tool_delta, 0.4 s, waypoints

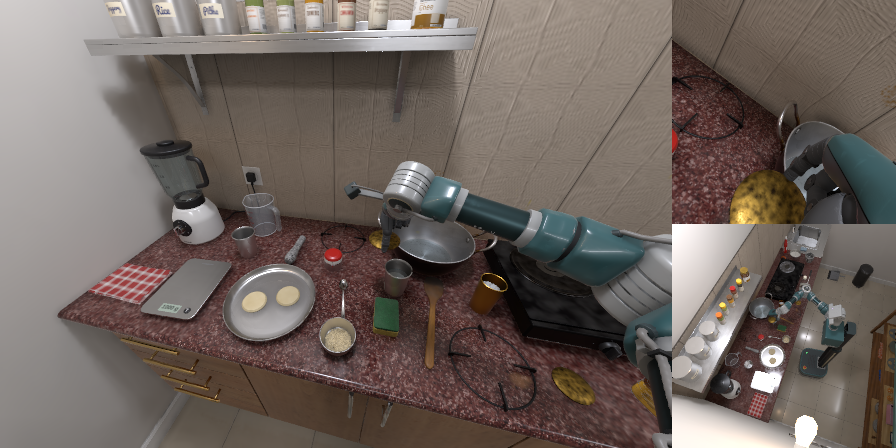R 130 368 463, -2 100 2, 22 -1 98, 48, tips 16 5 124, 15 91 126, 6 45 63, -10 43 56, -22 42 51. Base. Head 5 35. Camera 1431, 0 58 82, 100 0 0

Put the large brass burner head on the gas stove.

R500500499500500500485t500522499i501481500m500500500r500500500l500500500 B481419446 E499500
